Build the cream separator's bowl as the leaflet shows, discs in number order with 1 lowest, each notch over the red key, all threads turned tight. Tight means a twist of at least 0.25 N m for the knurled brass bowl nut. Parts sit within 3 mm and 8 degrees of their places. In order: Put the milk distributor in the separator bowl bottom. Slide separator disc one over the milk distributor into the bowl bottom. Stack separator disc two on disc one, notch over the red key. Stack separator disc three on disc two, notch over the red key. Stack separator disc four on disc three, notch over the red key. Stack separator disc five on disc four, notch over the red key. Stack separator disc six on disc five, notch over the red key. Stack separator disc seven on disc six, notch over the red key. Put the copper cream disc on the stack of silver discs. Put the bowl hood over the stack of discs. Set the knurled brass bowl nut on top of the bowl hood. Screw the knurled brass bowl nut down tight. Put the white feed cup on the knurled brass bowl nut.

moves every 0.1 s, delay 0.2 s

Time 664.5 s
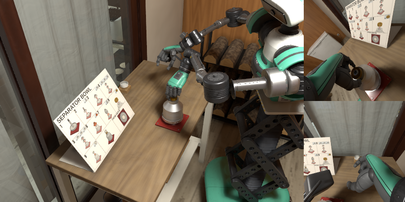C539 R512700578460577450421500562034t516513624i516580626m506543574r490540566l479539559e615663644 L524716534500600500570500571028t515483625i515424626m506457574r490460566l479461560e558658469

Lt500495500i500501500
L500500500500502500500t500497499i500505499l500500499
L500500500500505500500t500489498i501513497m500500498r500500498l500500498
L500500499500510500500t501482495i502521494m500500497r500500497l501500497
L501500500500518500500t501481495i503521494m500500497
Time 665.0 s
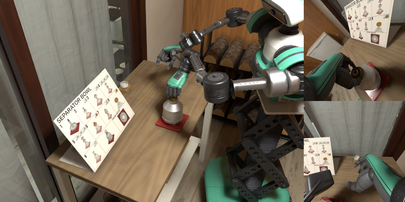C539 R512700578460577450421500562034t516513624i516580626m506543574r490540566l479539559e615663644 L524717534501600500572499570021t515478625i515428626m506457574r490460566l479461560e558657469

L501500500500531500500t501480495i503521494m500500497r500500497l501499497e499489474
L501500500500543499500m500500497r500500497
L501500500500549499500m500500497l500500498
L501500500501550499500m500500497r500500497l500500498e506488457
L501500499501550499500
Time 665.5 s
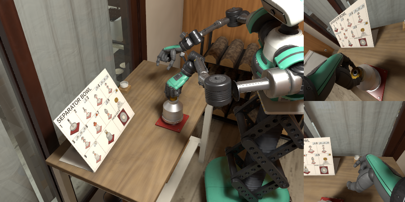C539 R512700578460577450421500562034t516513624i516580626m506543574r490540566l479539559e615663644 L524717534501600500595499531019t516477624i515429625m506456569r490460562l479460556e558654458

L502501499501550499500t500480495m500500497r500499497l500499498
L502501499501549500500e510492470
L502501499501547499500
L501501498500543499500t500481495m500499498r499499498l500499498e504485489
L501501498500538499500
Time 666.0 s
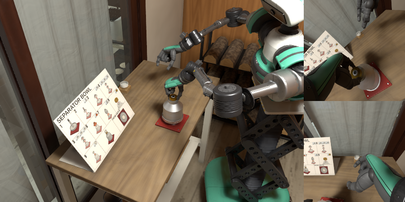C539 R512700578460577450421500562034t516513624i516580626m506543574r490540566l479539559e615663644 L525717535500600499582499443019t515477624i514429625m506456565r491459558l479460553e562648439

L500501499501535499500
L500501499501536499500r500498499l500499500
L501501499500537499500e500532506
L501501499499539499500
L500501498500544499500
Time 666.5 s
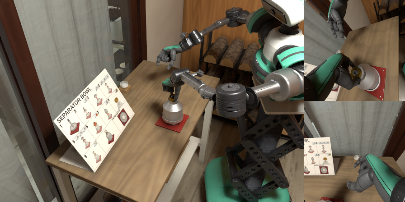C539 R512700578460577450421500562034t516513624i516580626m506543574r490540566l479539559e615663644 L525717534500600500523500403020t515477624i514429625m506455563r490458556l478459551e563647437

L500501498500549499500
L500501499500550499500
L500501499499550499500
L500501499499550500500e494495557
L500500499499546500500
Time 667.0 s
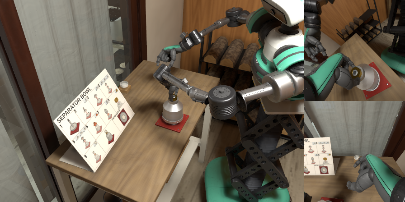C539 R512700578460577450421500562034t516513624i516580626m506543574r490540566l479539559e615663644 L525717534500600500445501417020t514477624i514429625m506455563r490457556l478458551e560659452

L500499499499537500500e501491546
L501499499499525500500
L500499499499512501500
hold
hold
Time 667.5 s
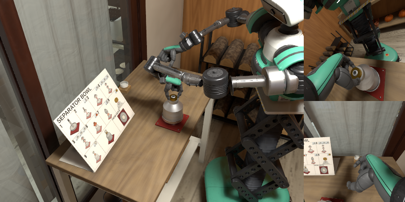C539 R512700578460577450421500562034t516513624i516580626m506543574r490540566l479539559e615663644 L525717534501600500403501475020t514478624i514430625m506455563r490457556l478458551e559657476

L500499499500500500500
hold
hold
L501499499500499500500t501489498i502511498
L500499499500497501500t500499500i500501500
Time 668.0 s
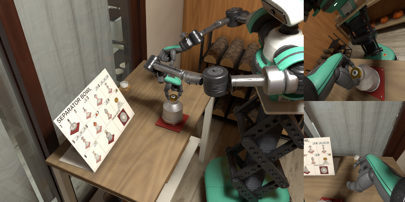C539 R512700578460577450421500562034t516513624i516580626m506543574r490540566l479539559e615663644 L525717534501600500402501478020t514478624i514430625m506455563r490457556l478458551e559656478

L500499500500490501500t500501500i500499500
L501500500500482500500t500501500i500499500
L501501500500467500500t501502500i500498500e498502460
L500501500500453501500t501502500i500498500
L500500499501445501500t501503500i500497500
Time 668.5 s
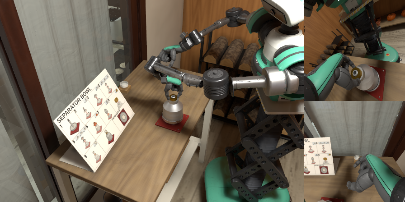C539 R512700578460577450421500562034t516513624i516580626m506543574r490540566l479539559e615663644 L525717534500600500407500464023t513480624i514428625m506455563r490457556l478458551e559657472

L500499500501444501500i500498500e509496441
L500499500501446500500t500501500i500498500
L500499501501449501500e508480464
L500499501501455501500
L500499501501462501500m500500501e503472487
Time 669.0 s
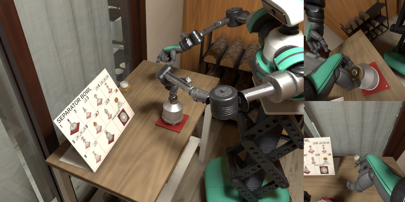C539 R512700578460577450421500562034t516513624i516580626m506543574r490540566l479539559e615663644 L525717534501600499474499403028t514483624i514424625m506455563r490457556l478458551e561656444

L500499501501465501500m500501503r500502502l500501502
L500498500501466500500t501500500m500500506r500501504e500472501
L501499500501467500500m500500506r500502507l501502505
L500499501500467500500i501500500m500500506l501501503
L500500501500464500500m500501505r500500504
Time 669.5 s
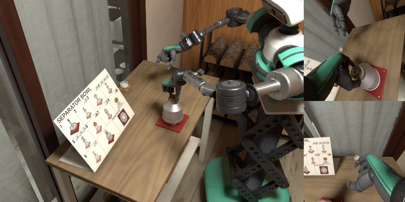C539 R512700578460577450421500562034t516513624i516580626m506543574r490540566l479539559e615663644 L525717534501600500545499410028t514483624i514424625m506456566r490458558l478459553e563642437

L499499501500455501500r500500502l500500502e493507518
L498499501500448501500m500500502r500500502
L498499501500445501500e489508539
L499499501499444501500r500500502l500500502
L500499500499444500500r500501501e493511548
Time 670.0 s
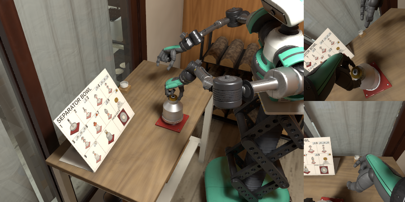C539 R512700578460577450421500562034t516513624i516580626m506543574r490540566l479539559e615663644 L525717534501600500594499465028t514483624i515424625m506457573r490459564l478460557e560643444

L500499500499447500500r500501501
L500500499499458500500l501501501
L502501499499471500500
L501500500499485500500
hold
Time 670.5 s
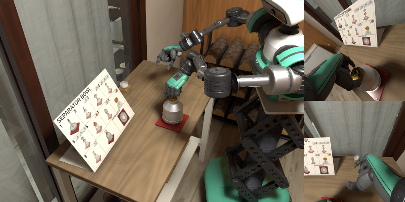C539 R512700578460577450421500562034t516513624i516580626m506543574r490540566l479539559e615663644 L524717534500600500583500555028t515483624i515424625m506456574r490460566l478460559e557649466

hold
Lt501499500i500501500
Lt501495500i500505500
L500500499500501500500
L501500499501502500500t500495500i500505500
L500499500501503500500t500501500i500505500
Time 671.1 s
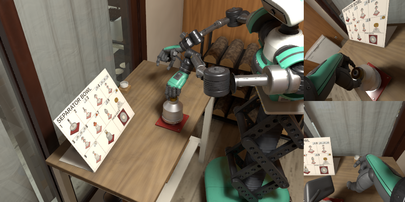C539 R512700578460577450421500562034t516513624i516580626m506543574r490540566l479539559e615663644 L524717534500600500575500566026t515482624i515425625m506456574r490460566l479461560e558651469

L500499500500504500500t500494499i501507499
L501500500500510500500t501478495i502521494m500500498r500500498l500500498e499493495
L501500500500518500500t503464487i505534486m500500497r500500497
L501500500500531500500t503461484i506538483m500500497r500500497l501500497
L501500500500543499500t503460484i507539482m500500497r500500497
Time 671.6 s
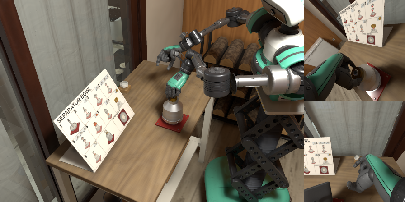C539 R512700578460577450421500562034t516513624i516580626m506543574r490540566l479539559e615663644 L525717534500600500581500559020t516478624i515430625m506456573r490460566l479461559e557649467

L501500500500549499500m500500497r500500497l501499497e505487458
L501500499500550500500m500500497r500500497
L501500499500550500500m500500497r500500497l500500498
L502500499500549499500m500500497r500500497l500500498e509492468
L502501499501546499500
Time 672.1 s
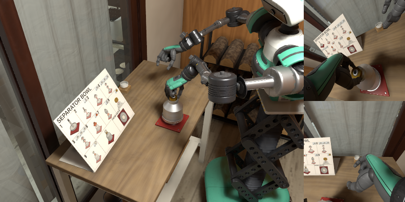C539 R512700578460577450421500562034t516513624i516580626m506543574r490540566l479539559e615663644 L525717534500600500599500487018t516477624i515430625m506456568r490460561l479460555e559644449

L502501499501543499500m500500497r500499498l500499498e506486486
L501500498500539499500
L501500498500534499500
L501501499500531499500t502463484m500499499r499499499l500499499
L501501499500532499500
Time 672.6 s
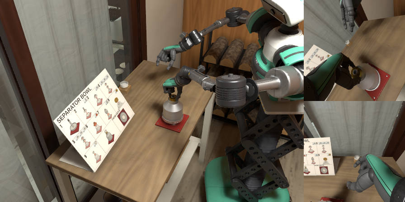C539 R512700578460577450421500562034t516513624i516580626m506543574r490540566l479539559e615663644 L525717534500600499552500415018t517476624i514429625m506456564r491459557l479459552e563638439

L502501499500535499500
L503501499500535498500t497463485r500498499
L504501500500532498500
L501500499500527499500t494465485i508541481
L500500499500523499500
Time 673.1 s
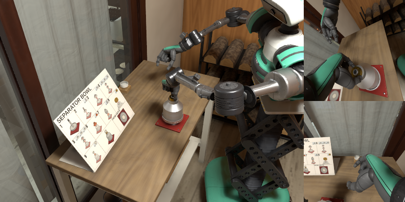C539 R512700578460577450421500562034t516513624i516580626m506543574r490540566l479539559e615663644 L525717534500600500495500400017t522474624i514429625m506455563r490458556l478459551e562650440

L497500499500519499500t492467486
L494500499500515500500
L494499500499510500500
hold
L492499500t497469486i505532485
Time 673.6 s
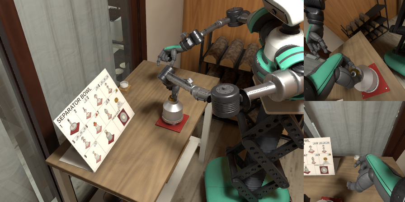C539 R513700578460577450421499562034t516513624i516580626m506543574r490540566l479539559e615663644 L527717534500600501462501408012t523471623i515433624m506455563r490457556l478459551e561654446

hold
hold
Lt497485494i501517493
Lt498499500i499502500
Lt498502500i499500500
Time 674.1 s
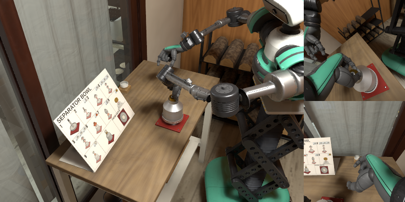C539 R513700578460577450421499562034t516513624i516580626m506543574r490540566l479539559e615663644 L528717534501600500457500410003t524465622i518439623m506455563r490457556l478459551e561654447

L491499501t497502500i499500499
Lt497502500i499500499
Lt496502500i499501499
Lt493512501i499494500m500501504r500501502l500501502
Lt489519502i498487501m500501506r500502506l500502505
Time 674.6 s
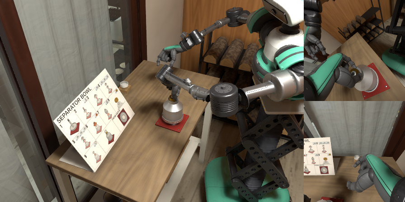C539 R513700578460577450421500562034t516513624i516580626m506543574r490540566l479539559e615663644 L527717534501600500457500410010t527469622i518433624m506455563r490457556l478459551e560654447

Lt487520501i497485500m500500506r500501505l500501504
Lt493511501i498490500m500500506
L501500500500500500500t498501500i499499500m500500505r500502503l501501503
Lt501497501i500503501m500500504r500502504
Ll501501503
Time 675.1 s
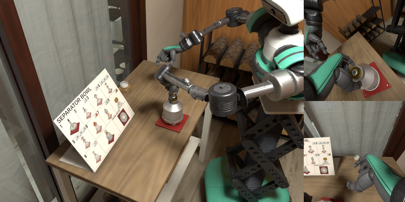C539 R512700578460577450421500562034t516513624i516580626m506543574r490540566l479539559e615663644 L525717534500600500458500409038t514490624i515416625m506456570r490459561l478460555e560654447

Li500502500r500500502
L503495499r500499501
L509486498500501499500r500499501l500500501
L509476495500499498500e502486488
L503467492499494497500e503481486
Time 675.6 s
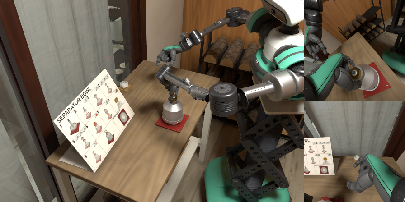C539 R512700578460577450421500562034t516513624i516580626m506543574r490540566l479539559e615663644 L526716534500600500458500409034t515487625i515420625m506456574r490460565l479461559e560654447

L497468489499489496500e503482487
L493477486498485495500
L493486484498483494500
L492490483499482494500
L492492483499482494500
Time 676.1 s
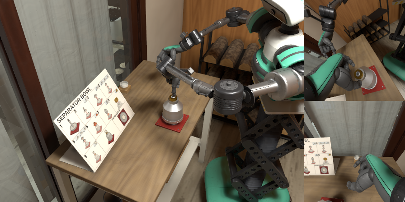C539 R512700578460577450421500562034t516513624i516580626m506543574r490540566l479539559e615663644 L527703529506600499471500404034t515487625i515420625m506456574r490460566l479461560e562646440

L493493482499482494500
L493493482500482494500
L492494482501483494500
L492495482501483494500e509496484
L492495482501482494500e509494485
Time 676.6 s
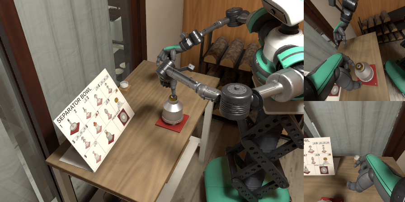C539 R512700578460577450421500562034t516513624i516580626m506543574r490540566l479539559e615663644 L523698520517598501505500400034t515487625i515420625m506456574r490460566l479461560e566644431

L493496481501482494500e510494485
L493495480502483494500e511497484
L493496480502483494500e512498484
L493497481502483494500
L492495481503482495500
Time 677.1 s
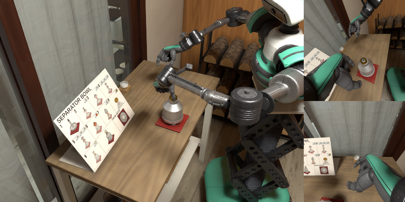C539 R512700578460577450421500562034t516513624i516580626m506543574r490540566l479539559e615663644 L519695510527596511537501407034t515487625i515420625m506456574r490460566l479461560e572641422

L494499480503482495500
L493498480504482495500
L493498481504483496500
L494500481504483496500
L494500481504483496500
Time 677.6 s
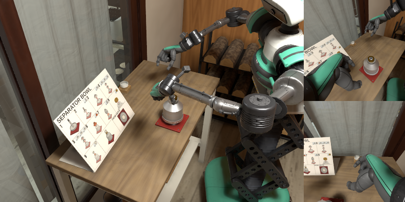C539 R512700578460577450421500562034t516513624i516580626m506543574r490540566l479539559e615663644 L515694500530592526565500424034t515487625i515420625m506456574r490460566l479461560e579641414

L494501481505482496500
L494502481505482497500e515498488
L495504481505483497500
L495504481506483498500
L495505482506482498500
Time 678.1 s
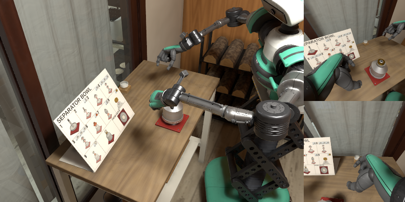C539 R512700578460577450421500562034t516513624i516580626m506543574r490540566l479539559e615663644 L512694490526586543586500449034t515487625i515420625m506456574r490460566l479461560e587642407

L495507482505482498500
L495508483505483498500
L496508484506484499500
L497507486505486499500
L498505490504490500500
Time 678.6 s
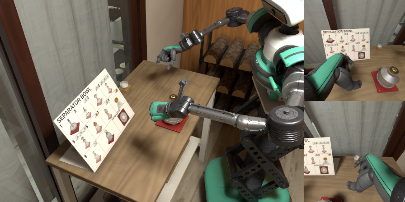C539 R512700578460577450421500562034t516513624i516580626m506543574r490540566l479539559e615663644 L509697481512580558598500480034t515487625i515420625m506456574r490460566l479461560e595643401

L498503494502494500500
L499502498501497500500
L500500499
hold
hold
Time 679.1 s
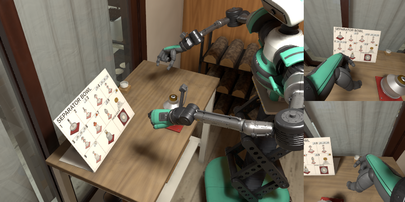C539 R512700578460577450421500562034t516513624i516580626m506543574r490540566l479539559e615663644 L507700477503576565600500496034t515487625i515420625m506456574r490460566l479461560e599644400

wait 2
R500499500 L500499500
Re499502501 Le500502500
R500498500e499506502 L500499500e501507499
Re498510502 L500500500e502513498
Re498512503 Le502515497
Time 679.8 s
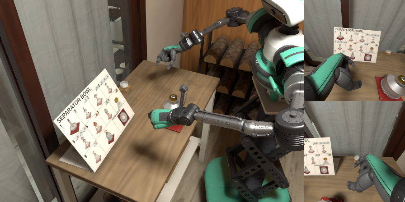C539 R512700578460577450421500562034t516513624i516580626m506543574r490540566l479539559e615663644 L507699477502576565600500496034t515487625i515420625m506456574r490460566l479461560e599644399

Re498513503 Le502517497
R500499500e498514502 Le502518498
Re498512502 Le501516498
R500500500e497510502 L500500501e500514499
R500501500e497508501 Le500511499
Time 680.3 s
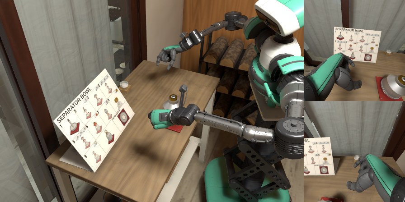C539 R512700578460577450421500562034t516513624i516580626m506543574r490540566l479539559e613670645 L507700477502576565600500496034t515487625i515420625m506456574r490460566l479461560e601652398

Re499505501
hold
R501500500
hold
hold
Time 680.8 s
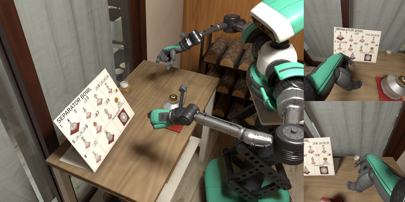C539 R512700578460577450421500562034t516513624i516580626m506543574r490540566l479539559e612673646 L507700477503576565600500496034t515487625i515420625m506456574r490460566l479461560e601657397

hold
R492502504499502500500t499495500i499505499
R484504509499503500500t499494500i499506499
R474508515500505500500
R466512520500508500500i500502500
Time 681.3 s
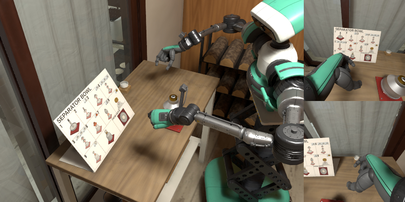C539 R510700579459576450422500563037t515511624i515583625m506543574r490540566l479539559e612674645 L507700477502576565600500496034t515487625i515420625m506456574r490460566l479461560e601657398

R462516522499509501500t500499500
R461518522499509501500
R461520522500509501500
R462522523500510501500
R463526522500510501500
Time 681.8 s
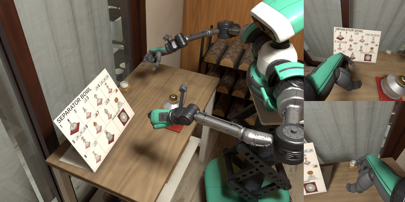C539 R491708590453576455432501573043t515507624i515586625m506543574r490540566l479539559e603680641 L507700477502576565600500496034t515487625i515420625m506456574r490460566l479461560e601657398

R465529520500510501500e479512482
R467532519500510501500
R469533518500510502500
R473535515500509502500
R477533513500508501500
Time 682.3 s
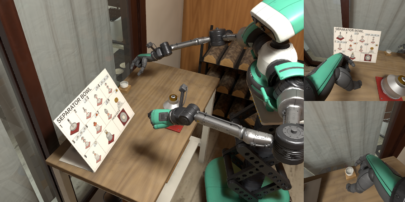C539 R471723601445575463445501584043t515507624i515586625m506543574r490541566l479539559e592687631 L507700477502576564600500496034t515487625i515420625m506456574r490460566l479461560e601657398

R483526510500507501500
R489517506500505501500
R495508503
R499502501
hold
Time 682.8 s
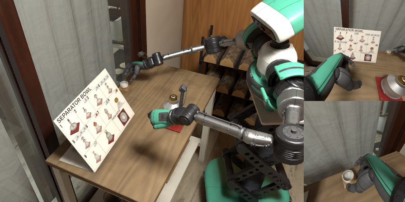C539 R461737606440574470455501589043t515507624i515586625m506543574r490541566l479539559e584694620 L507700477503576565600500496034t515487625i515420625m506456574r490460566l479461560e601657398

hold
hold
R494505498t500502500i500497500
R489511496t500507500i500493500m500500498r500500499l500501499
R486515494t500502500i500498500m499500500r500500501l500500501
R487516495i500501500r500500501l500500501
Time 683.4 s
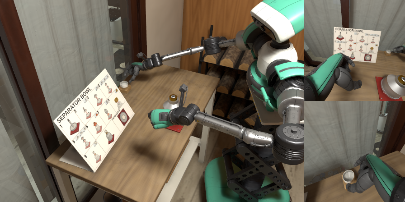C539 R460739606440574470455501590041t515508624i515585625m506543574r490541566l479539559e583694619 L507700477502576565600500496034t515487625i515420625m506456574r490460566l479461560e601657398

R492514496m500500501
R497511498
R500507500
hold
hold
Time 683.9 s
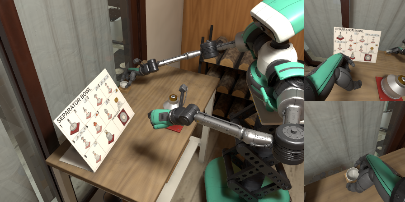C539 R455746604440574470455501589039t515509624i515584625m506543574r490541566l479539560e578696610 L507700477503576565600500496034t515487625i515420625m506456574r490460566l479461560e601657398

hold
Rt500505500i500495500
hold
Rt500505500i500495500
Rt500504500i500495500
Rt500503500i500495500
Rt500503500i500495500
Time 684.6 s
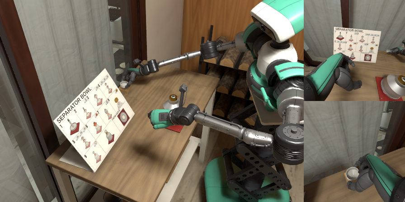C539 R455746604440574470456500590031t515515624i515578625m506543574r490541566l479539560e578696610 L507700477503576565600500496034t515487625i515420625m506456574r490460566l479461560e601657398

Rt500499500i501500500
Rt501504500i501497500m500500499r500500499l500500499
Rt501506499i501495499m500500497r500500497l501500497
Ri500494499
R500499500i500494499m500500497r500500497l501500497
R500498500m500500497r500500497l500500497
